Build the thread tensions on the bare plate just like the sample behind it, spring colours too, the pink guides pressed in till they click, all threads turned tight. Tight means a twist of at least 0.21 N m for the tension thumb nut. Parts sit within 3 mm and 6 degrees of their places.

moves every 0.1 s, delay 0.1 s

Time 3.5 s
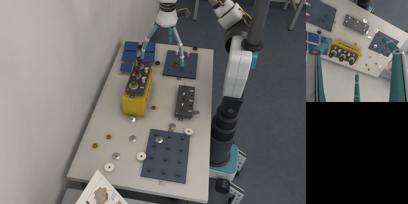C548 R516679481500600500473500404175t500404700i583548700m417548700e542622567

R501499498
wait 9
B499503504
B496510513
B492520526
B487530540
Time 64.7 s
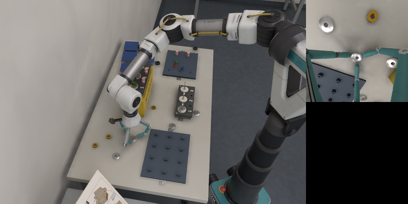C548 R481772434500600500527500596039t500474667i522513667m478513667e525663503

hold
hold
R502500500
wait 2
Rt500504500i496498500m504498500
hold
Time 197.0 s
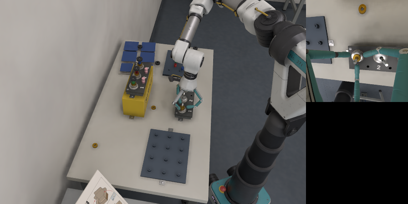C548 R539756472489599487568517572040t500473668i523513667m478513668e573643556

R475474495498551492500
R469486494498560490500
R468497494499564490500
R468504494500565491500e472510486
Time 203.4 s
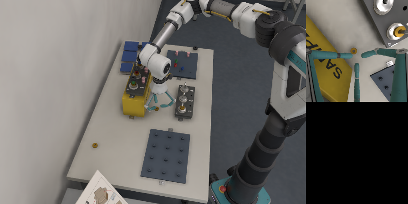C548 R510763478499600505531505405029t500479667i518510667m482510667e553652543

hold
hold
hold
hold
R501505500
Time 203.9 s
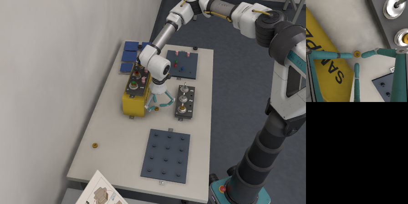C548 R509764480498600506534507406029t500479667i518510667m482510667e553652543

R501512501
R501517501
R500518500
R500515500
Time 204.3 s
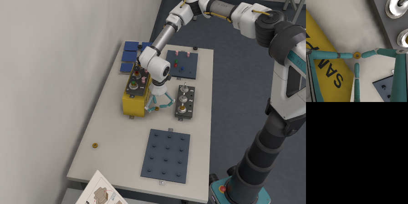C548 R509769481498600506534507406029t500479667i518510667m482510667e552654542

R501512500
hold
hold
R501500499
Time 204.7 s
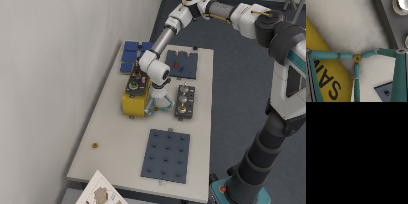C548 R509772481498600506534507406029t500479667i518510667m482510667e552655541

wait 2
Rt500504501i496498501m504498501
hold
Rt500505500i496498500
Rt500501499i500501500m504498500
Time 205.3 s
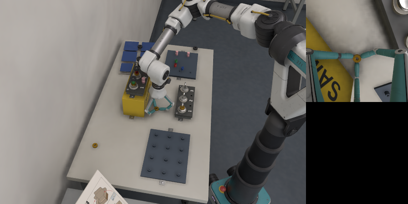C548 R509772481498600506534507406022t500483668i515508667m485508667e552655541

Rt500502499i498499499m502499499
Rt500505497i494497497m505497497
Rt500508496i491495496m507496496
Ri491495496m508496496
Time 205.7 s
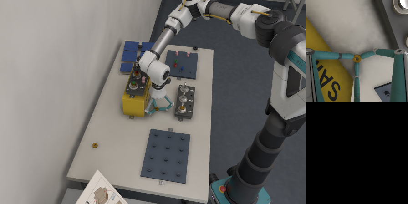C548 R509772481498600506534507406020t500484667i514508667m486508667e552655541

R501495500t500506497
R501488500500499500500
R503474500500496500500
R506460500500492500500i493495496
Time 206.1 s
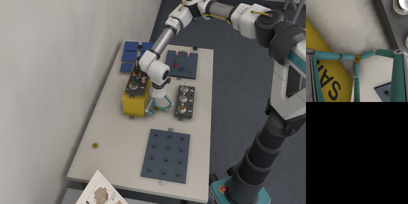C548 R509771481498600507534507406017t500486666i513508667m486507667e552654542

R513453502499480500500
R523457506498463500500
R531467509497448501500
R536476510497439501500
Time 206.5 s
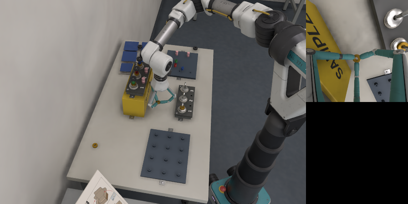C548 R513758482496600504557506418017t500486666i513508666m486507667e561648549

R538482510497436502500t500504499m509497496
R538485510498434503500
R539486510498434504500
R539486511499434505500
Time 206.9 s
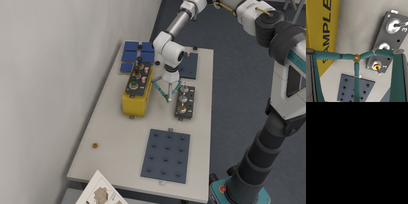C548 R524752485493600498596506473017t500486667i513507666m487507667e574642556

R539486511499434506500e551481519
R539486511500434508500
R535491509500439508500
R531499507500448507500
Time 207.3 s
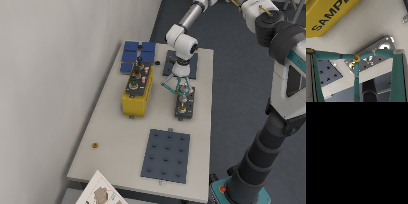C548 R536748488490599491589513543017t500486667i513507666m487507667e590636561

R522504505500463505500
R513504502500478503500m509498496
hold
hold
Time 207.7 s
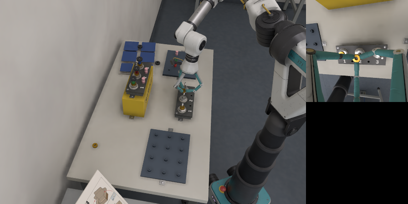C548 R543749490489599487564517575017t500485667i513507666m487507666e595633562

hold
hold
R502504500
R503508501
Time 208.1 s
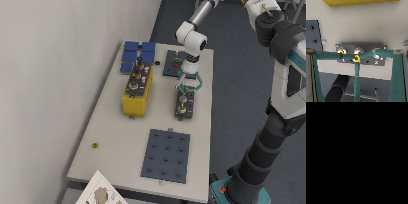C548 R543749490489599487563517576017t500485667i513507666m488508666e595633562

R503511501
R502512500i492497496
R502517499
R501522499
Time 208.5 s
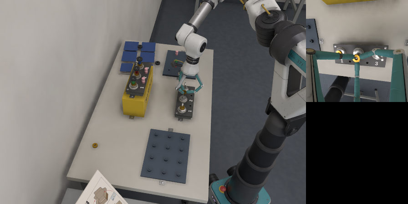C548 R543753490489599487563517576017t500485667i513507666m487508666e593634562

R501524499
R501521499
R501513499
hold
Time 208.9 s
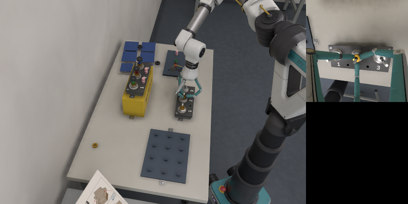C548 R543760490489598486563517576017t500486667i513508666m487508666e589636561

hold
hold
Rt500502499i496498498m504498498
Rt500500501i499500500m501500500
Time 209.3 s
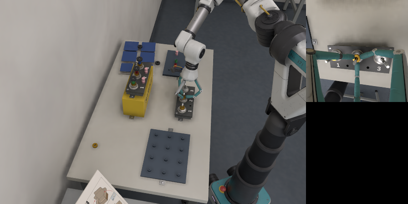C548 R543760490489598486563517576017t500486666i513508666m487508666e589636561

Rt500499500i501500500m499500500
R502501499t500498500i502501500m498501500
Rt500497500i502501500
Rt500496501i502502500m498502500
